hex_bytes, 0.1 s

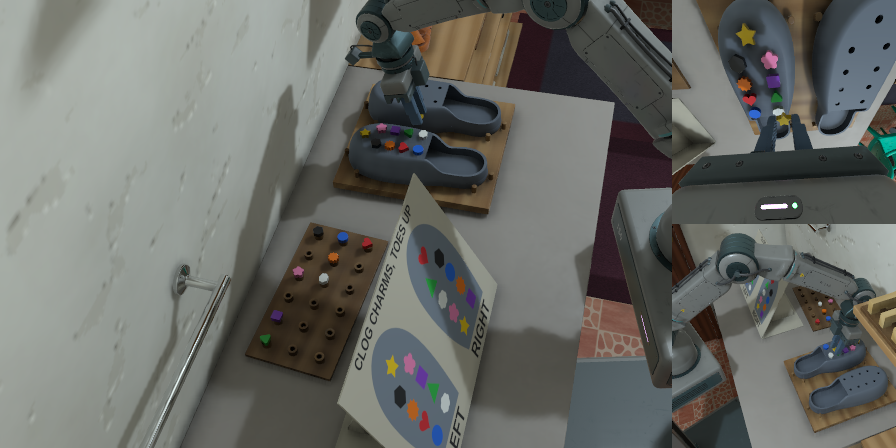R 64 1133 1192, 28 96 -10, 31 1 95, 21. Base. Camera 1272, -6 77 63, 100 8 0

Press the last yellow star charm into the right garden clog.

7DF913809800800800D5F800800800
